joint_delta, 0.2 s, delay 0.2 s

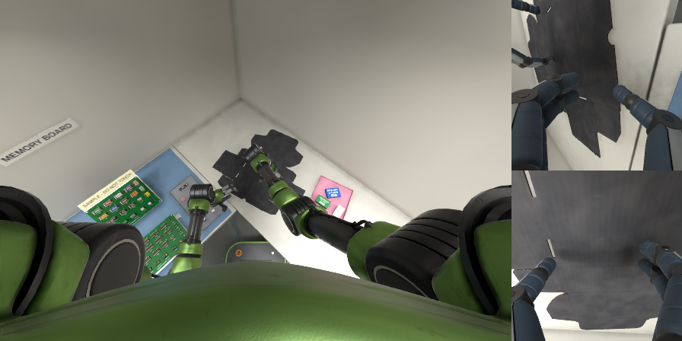R joints -27 20 60 -31 -107 -36, 528 -70 39, 16 -6 -99, 42 91 1, 100, tips 0 -59 146, 12 58 146, -12 58 146. L joints -1 -18 103 5 -81 -50, 414 127 56, 47 -56 -68, -44 52 -73, 40, tips 0 29 146, 12 -28 147, -12 -28 147. Torso joints 812. Base. Head 0 63. Camera 96 1 938, 45 0 -89, 0 -100 0

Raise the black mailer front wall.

R500518426508549529501t500500500i500500500m500500500 L499501492500507501499t500500500i500500500m500500500 E501500
